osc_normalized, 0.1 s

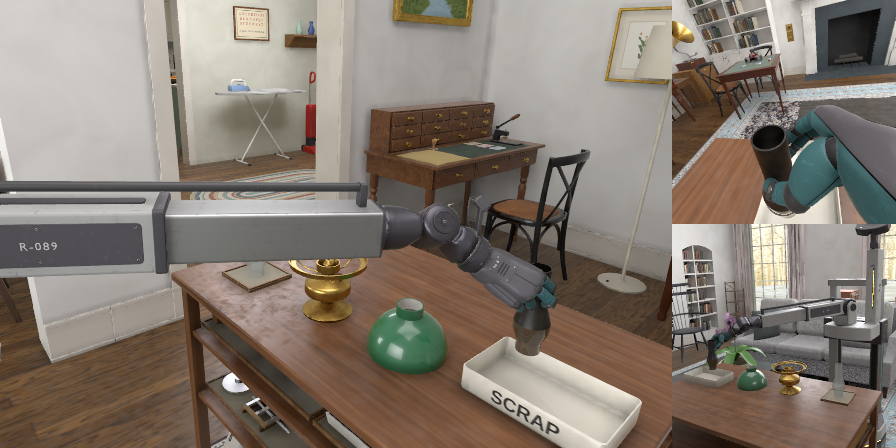R 913 -441 987, 75 -1 -67, -3 -100 -1, 34, tips 15 19 122, 23 68 122, 6 67 123, -8 29 64, -17 31 56. Base. Camera 161 -825 1384, 58 74 -34, 79 -61 2

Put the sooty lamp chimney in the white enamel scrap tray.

[0.003, -0.010, -0.031, -0.005, -0.001, -0.008, 0.60, 0.000, 0.000, 0.000, 0.000, 0.000, 0.000, 0.000, 0.000, 0.000, 0.000, 0.000, 0.000, 0.000, 0.000, 0.000, 0.000, 0.000, 0.000]
